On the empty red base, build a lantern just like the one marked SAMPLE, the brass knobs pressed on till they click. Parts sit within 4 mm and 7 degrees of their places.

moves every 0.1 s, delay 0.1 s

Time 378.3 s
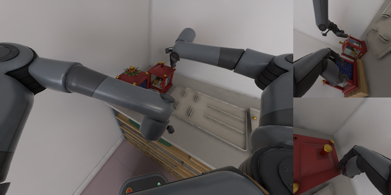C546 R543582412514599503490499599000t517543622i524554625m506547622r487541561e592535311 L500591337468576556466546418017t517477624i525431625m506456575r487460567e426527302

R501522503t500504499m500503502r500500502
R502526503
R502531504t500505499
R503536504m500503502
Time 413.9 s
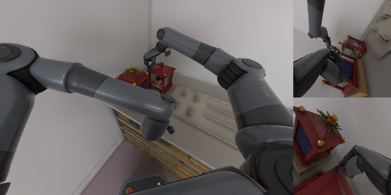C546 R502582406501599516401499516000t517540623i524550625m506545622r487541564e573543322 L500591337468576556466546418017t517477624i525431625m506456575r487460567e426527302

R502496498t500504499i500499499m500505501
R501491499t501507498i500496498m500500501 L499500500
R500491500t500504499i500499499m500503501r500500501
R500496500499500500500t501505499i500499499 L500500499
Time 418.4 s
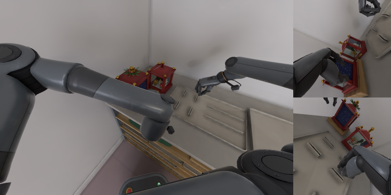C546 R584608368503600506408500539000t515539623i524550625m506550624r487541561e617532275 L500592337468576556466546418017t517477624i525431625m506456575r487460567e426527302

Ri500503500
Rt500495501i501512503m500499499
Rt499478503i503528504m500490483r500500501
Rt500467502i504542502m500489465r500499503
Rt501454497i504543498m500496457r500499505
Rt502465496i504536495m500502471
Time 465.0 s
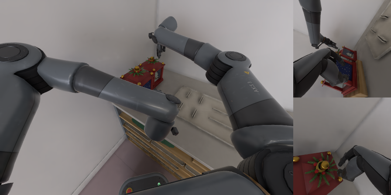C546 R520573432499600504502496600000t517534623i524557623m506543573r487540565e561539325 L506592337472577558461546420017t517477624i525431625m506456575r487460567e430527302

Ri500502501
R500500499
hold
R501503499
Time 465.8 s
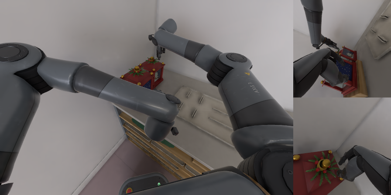C546 R520575431499600504502496600006t517531624i525562625m506544575r487540567e563540324 L506592337472577558461546420017t517477624i525431625m506456575r487460567e430527302

hold
hold
Rt500504500i500497500
Rt500506500i500495500
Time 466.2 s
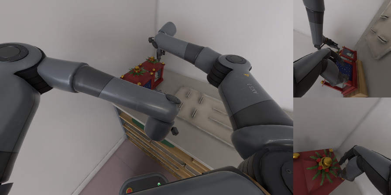C546 R520578431499600504503496600006t517531624i525562625m506544575r487540567e563541324 L506592337472577558461546420017t517477624i525431625m506456575r487460567e430527302

Ri500494500
Rt500505500i500494500
Rt500501499i500498499
Rt501505498i500495498m500500499r500500499
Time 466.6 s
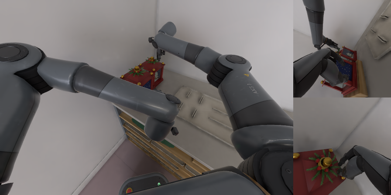C546 R520578431499600504503496600000t517535624i524558626m506544575r487540567e563541324 L506592337472577558461546420017t517477624i525431625m506456575r487460567e430527302

Rt501507497i500493497m500500497r500500497
hold
Rm500500497r500500497
Rt501506499m500500497r500500497
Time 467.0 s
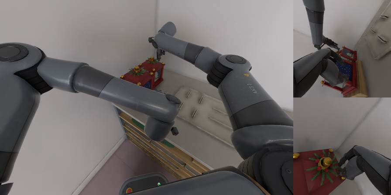C546 R520578431499600504503496600000t517536623i524557625m506544572r487540564e563541324 L506592337472577558461546420017t517477624i525431625m506456575r487460567e430527302

Rm500500497r500500497
hold
Rm500500497r500500497
R499500500
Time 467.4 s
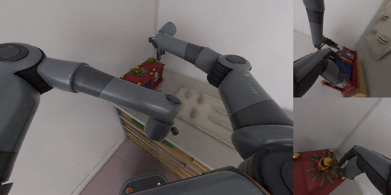C546 R520578431499600504503496600000t516536624i524557625m506544569r487540561e563541324 L506592337472577558461546420017t517477624i525431625m506456575r487460567e430527302

hold
R499500500m500501498r500501499
hold
hold
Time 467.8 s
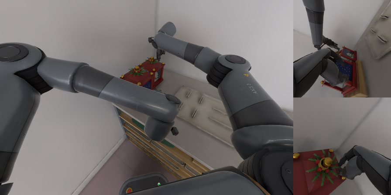C546 R519578431499600504503496600000t516536624i524557625m506544567r487541559e563541324 L506592337472577558461546420017t517477624i525431625m506456575r487460567e430527302

R499499499
hold
R499499498
R498500498
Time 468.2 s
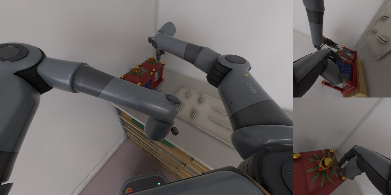C546 R519578431499600504503496600000t516536624i524557625m506545565r487541558e563541324 L506592337472577558461546420017t517477624i525431625m506456575r487460567e430527302

hold
Rt502505498i500495498r500501500
Rt501502500i500498500r500501500
Rt500499500i500501500r500499500
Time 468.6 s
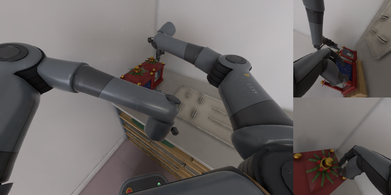C546 R519578431499600504503496600000t516536624i524557625m506545565r487542558e563541324 L506592337472577558461546420017t517477624i525431625m506456575r487460567e430527302

Rt500499500i500501500r500499500
Rt500498500i500502500
Rt500497500i500502500
Rt500497500i500503500
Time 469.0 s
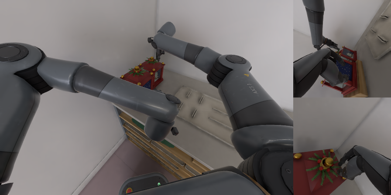C546 R519578430499600504503496600001t516534624i525559625m506545565r487541558e563541324 L506592337472577558461546420017t517477624i525431625m506456575r487460567e430527302

hold
Ri500501500
hold
hold
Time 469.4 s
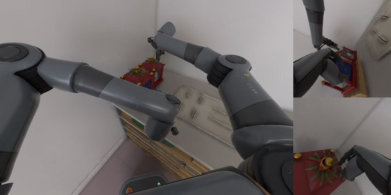C546 R519578430499600504503496600005t516532624i525561625m506545565r487541558e563541324 L506592337472577558461546420017t517477624i525431625m506456575r487460567e430527302

hold
R500498500
R500491500
R500483500t500498500i500502500
R499477499t500492500i501508500m500499504r500499504
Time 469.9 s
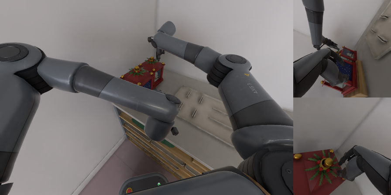C546 R519576431499600504503496600005t516532624i525561625m506545565r487541558e563541324 L506592337472577558461546420017t517477624i525431625m506456575r487460567e429527302

R498476499500499500500t500487500i501513500m500500506r500499506
R493482498500497500500t500485500i501515500m500500506
R487490497500496500500m500500505r500500504e494492501
R485497497499495499500m500499504r500500503
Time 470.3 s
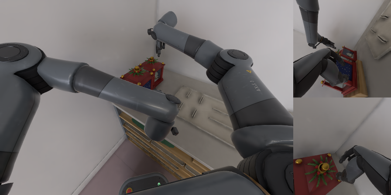C546 R517567430499600504501496600022t516521624i526573625m506544571r487540563e561537325 L506592337472577558461546420017t517477624i525431625m506456575r487460567e430527303

R485499496499495500500
R485501496499495500500t501499500
R486501496500495500500
R488503497500496500500
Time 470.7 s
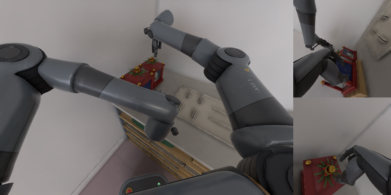C546 R511567429499600503493497600029t516515624i526578625m506543574r487540566e558536325 L506592337472577558461546420017t517477624i525431625m506456575r487460567e430527303

R491506497499497500500
R495504498499498500500
R498501500
R500500500
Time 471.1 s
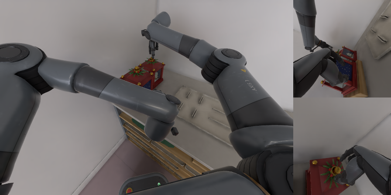C546 R507569427499600502488498599030t517515624i526578625m506543575r487540566e557537325 L506592337472577558461546420017t517477624i525431625m506456575r487460567e430527303

hold
hold
hold
R500504500500497500500t500502500i500497500
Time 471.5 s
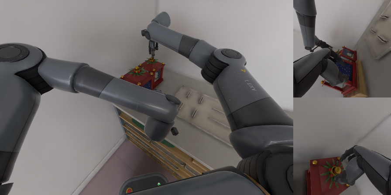C546 R507569427499600502488498599030t517515624i526578625m506543575r487540566e556537325 L506592337472577558461546420017t517477624i525431625m506456575r487460567e430527303

R500509500501493499500t500507499i499493499m500500498r500500498
R500513500501492499500t500502500i500498500m500501500r500500501
R500513500500493500500r500500501
R499512500
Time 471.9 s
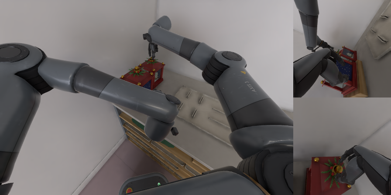C546 R507573427500600502479498598024t517518623i526574625m506544574r487540566e558539325 L506592337472577558461546420017t517477624i525431625m506456575r487460567e430527303

R499510500500498500500m500500501
R499507499
hold
hold
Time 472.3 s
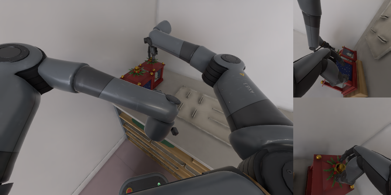C546 R507577427500600502476498597026t517517624i526576625m506544575r487540567e559541325 L506592337472577558461546420017t517477624i525431625m506456575r487460567e430527303

Rt500503500i500497500
Rt500505500i500494500
hold
Rt500505500i500494500
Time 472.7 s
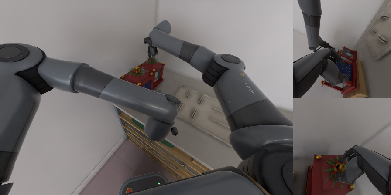C546 R507576427500600502476498597022t517520624i526572625m506544575r487540567e559541325 L506592337472577558461546420017t517477624i525431625m506456575r487460567e430527303

Rt500504500i500494500
Rt500504500i500494500
Rt500502499i500496499
Rt501506499i500493498m500500498r500500498
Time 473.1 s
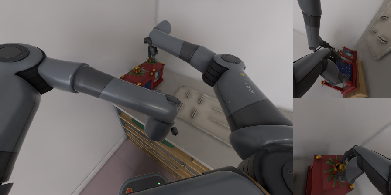C546 R507576427500600502476498597018t517522624i525569626m506544575r487540567e559541325 L506592337472577558461546420017t517477624i525431625m506456575r487460567e430527303

Rt501507499m500500497r500500497
Rt501509499i499493498
Rm500500497r500500497
Rm500500497r500500497
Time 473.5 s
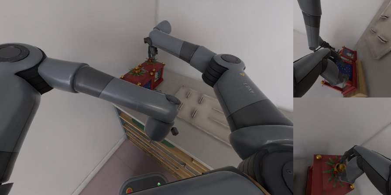C546 R507576427500600502476498597017t516522624i525568625m506544572r487540564e559541325 L506592337472577558461546420017t517477624i525431625m506456575r487460567e430527303

Rm500500497r500500497
hold
R501500501m500500497r500500497
R503500501
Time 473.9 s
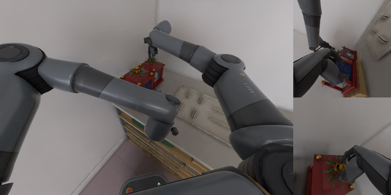C546 R507576427500600502476498597017t516523624i525568625m506544569r487540561e559541325 L506592337472577558461546420017t517477624i525431625m506456575r487460567e430527303

R503500501
R503500501500500501500m500500498r500501499
hold
hold
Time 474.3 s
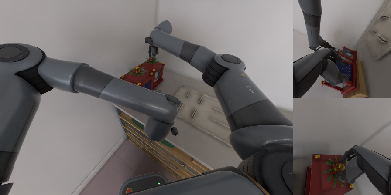C546 R508576428499600502477498597017t516523624i525568625m506544566r487541559e559541325 L506592337472577558461546420017t517477624i525431625m506456575r487460567e430527303

Rr500501499
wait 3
R499499499499501499500t501505499i499494499
Rt501502500i500498500
R499499500500500500500t500499500i500501500
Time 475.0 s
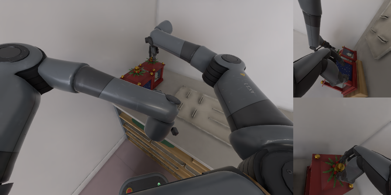C546 R508576428499600502477498597017t516523624i525568625m506544565r487542558e559541325 L506592337472577558461546420017t517477624i525431625m506456575r487460567e430527303

Rt500499500i500501500
Rt500498500i500502500
Rt500497500i500503500
Rt500495500i500505500m500500501r500500501
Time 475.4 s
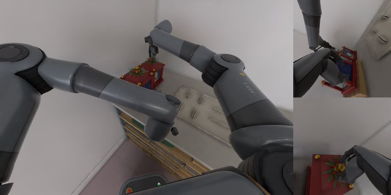C546 R508576428499600502477498597019t516521624i526569625m506544565r487542558e558541325 L506592337472577558461546420017t517477624i525431625m506456575r487460567e430527303

Rt500497500m500500505r500499505
Rt500499500m500500506
Rt501501500m500500506r500499506
Rm500500505r500499505
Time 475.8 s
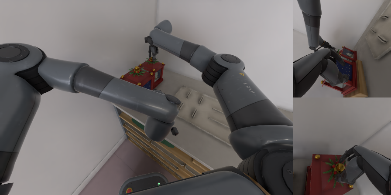C546 R508576428499600502477498597025t516518624i526574625m506544569r487541561e559541325 L506592337472577558461546420017t517477624i525431625m506456575r487460567e430527303

hold
R500499499r500500502
R500494499m500500501
R500489500
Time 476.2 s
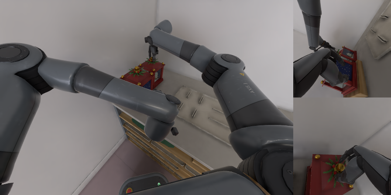C546 R508576428499600502477498597024t517518624i526574625m506544574r487540566e559541325 L506592337472577558461546420017t517477624i525431625m506456575r487460567e430527303

R500487500
R500489500
R500493500
hold
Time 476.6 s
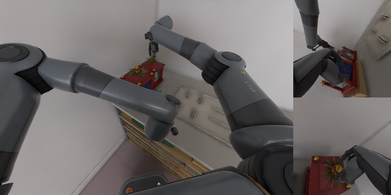C546 R508571428499600501477498597024t517518624i526574625m506544575r487540566e558539325 L506592337472577558461546420017t517477624i525431625m506456575r487460567e430527303

R500499500
hold
hold
hold
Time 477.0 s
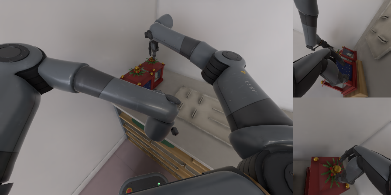C546 R508571428499600502477498597024t517518624i526574625m506544575r487540566e557539325 L506592337472577558461546420017t517477624i525431625m506456575r487460567e430527303

R500490499
R502480498t500498500i500502500
R511480493500501501500t500492500i501507500e514489497
R522486487499502503500t500487500i501512500e532493493
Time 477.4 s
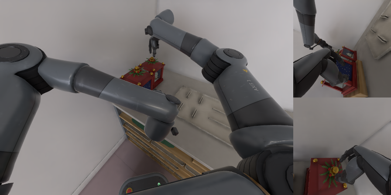C546 R508565427499600502477498597025t517518624i526575625m506544575r487540566e557537325 L506592337472577558461546420017t517477624i525431625m506456575r487460567e430527302

R535495481499503505500t500487500i501512500e549500488
R543503476499504506500e557504482
R545507474498505507500e556504476
R545507473498505507500
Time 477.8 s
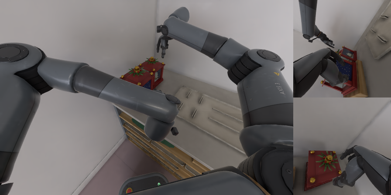C546 R523564419492600501483498598045t517504624i527588625m506544575r487540566e576536320 L506592337472577558461546420017t517477624i525431625m506456575r487460567e429527302

R544506474498504507500
R543507474498504507500
R544507474498504507500
R543507475498504506500
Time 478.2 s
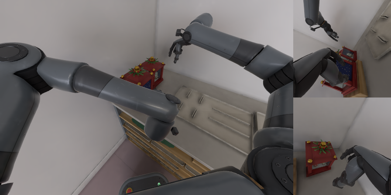C546 R542567407481598500490498599046t517503624i527588625m506544575r487540566e597537307 L506592337472577558461546420017t517477624i525431625m506456575r487460567e429527302

R535505479498503505500
R526504485498502504500
R513502492499501502500 L499500500
R504501498
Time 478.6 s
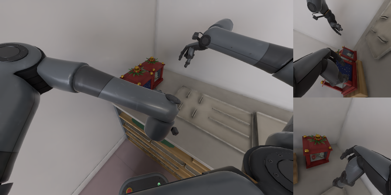C546 R556569399474597499494499600046t517503624i527588625m506544575r487540566e608535294 L506592337472577558461546420017t517477624i525431625m506456575r487460567e429527303

hold
hold
hold
R501499499
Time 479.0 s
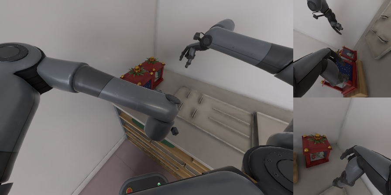C546 R556569399474597499494500600046t517503624i527588625m506544575r487540566e609535293 L506592337472577558461546420017t517477624i525431625m506456575r487460567e429527302

hold
hold
hold
hold
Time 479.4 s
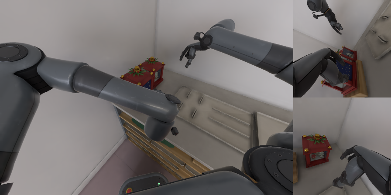C546 R556569399474597499494500600046t517503624i527588625m506544575r487540566e609535293 L506592337472577558461546420017t517477624i525431625m506456575r487460567e429527302

R500500500
hold
hold
hold
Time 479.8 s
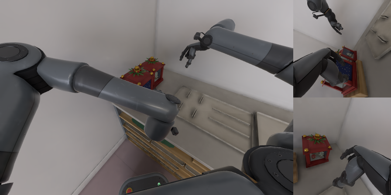C546 R557569399474597499494500600046t517503624i527588625m506544575r487540566e609535293 L506592337472577558461546420017t517477624i525431625m506456575r487460567e429527302

hold
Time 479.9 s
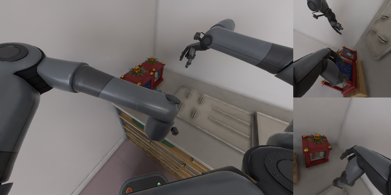C546 R557569399474597499494500600046t517503624i527588625m506544575r487540566e609535293 L506592337472577558461546420017t517477624i525431625m506456575r487460567e429527302

hold
hold
R500500500
hold
hold
hold
hold
R499500500
done
